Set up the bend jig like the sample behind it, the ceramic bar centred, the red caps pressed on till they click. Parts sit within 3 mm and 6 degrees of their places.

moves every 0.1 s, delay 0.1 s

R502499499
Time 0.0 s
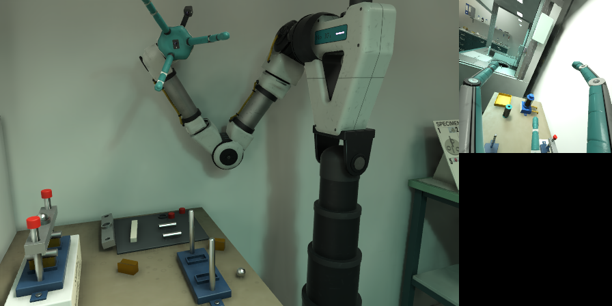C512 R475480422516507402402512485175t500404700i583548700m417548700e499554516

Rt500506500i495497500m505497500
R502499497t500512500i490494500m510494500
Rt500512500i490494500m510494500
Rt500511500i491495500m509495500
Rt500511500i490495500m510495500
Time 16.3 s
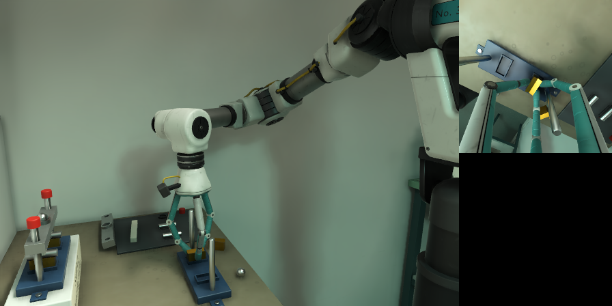C512 R481596429503600499464502593019t500481699i511509698m489509698e531517502

Rt500504499i498497499m502497499
Rt500499500i500499500m501500500
Ri501500500m499500500
Rt500499500i502501500m498501500
Rt500498500i503501500m497501500
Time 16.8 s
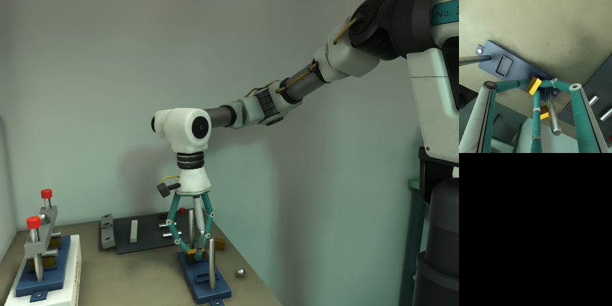C512 R481596429503600499464502593021t500479699i511510698m489510698e531517502

Rt500497500i503501500m497501500
Rt500496500i507502500m493502500
Rt500498500i507502501m493502501
R501499500i506501501m494501501
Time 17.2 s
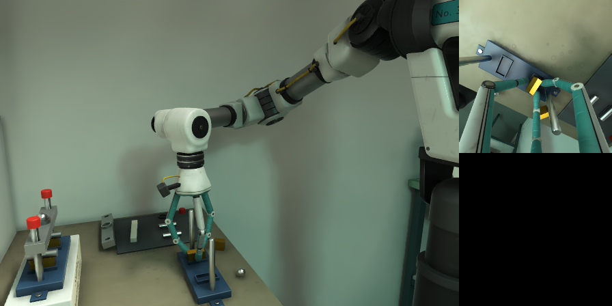C512 R481595429503600499464502593031t500475699i517512698m483512698e531517502

hold
Rm498500500
Ri501500500
Rm499500500
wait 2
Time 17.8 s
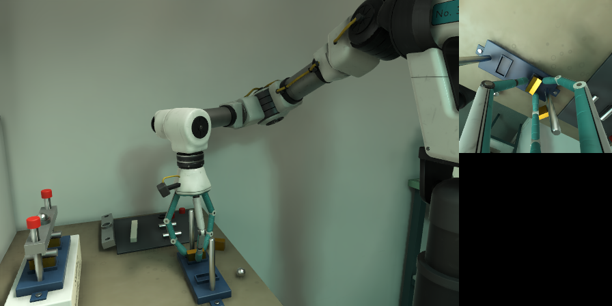C512 R481596429503600499464502593037t500475699i521513699m479513699e531517502

R502488499
R502475499500500501500t500499500i501500500m499500500
R503458500500500507500
R504446502500500513500
R506438506501500517500
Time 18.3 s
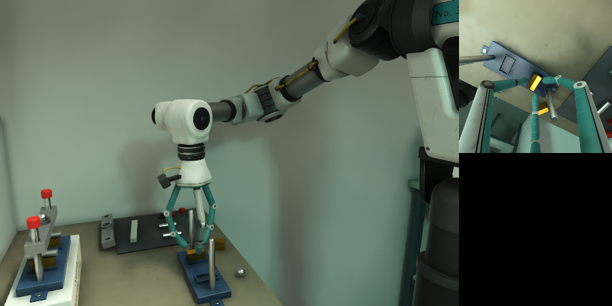C512 R481589429501600499464501593038t500474699i522513699m478513699e530514504

R508437511501500517500
R510447524502500511500
R511461537502500505500
R509485548503501502500
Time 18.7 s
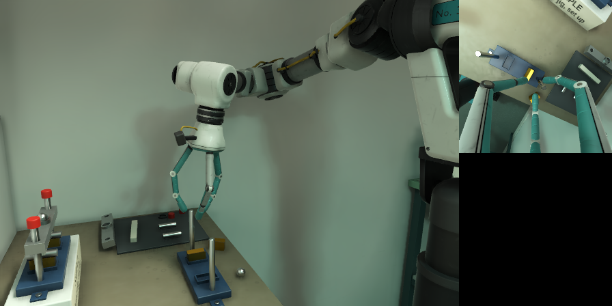C512 R482568435482598501465493593039t500474699i522513699m478513699e535488516

R504507553504501503500
R494523551505501507500
R481529547504500508500
R465530540501500501500
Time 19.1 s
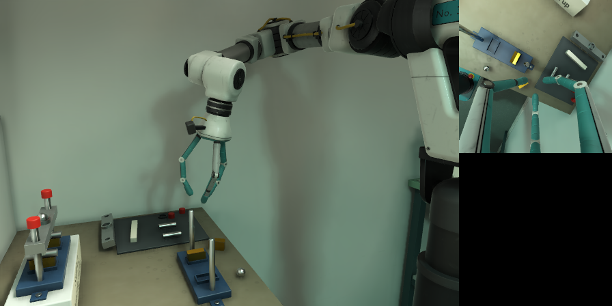C512 R483569451478597505466488593039t500474699i522513699m478513699e539464519

R453529534498500491500
R449532527495500484500
R453534521493500481500
R469533513494499485500
